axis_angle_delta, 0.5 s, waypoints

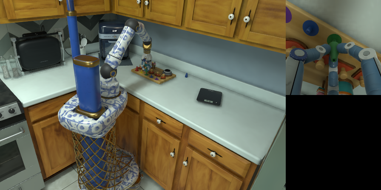R 539 -86 80, 1 -4 -100, 37 93 -3, 13, tips 0 -14 146, 14 7 146, -13 7 146. Base. Camera -1049 -700 795, 81 32 -50, 40 -92 4

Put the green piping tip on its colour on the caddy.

position: 0.0 0.0 -0.6; rotation: 1.00 -0.01 0.02 1.1; gripper: 0.1; thumb: 0.0 0.6 -0.2; index: -1.1 -0.5 -0.5; middle: 1.0 -0.5 -0.5
base: 0.0 0.0 0.0
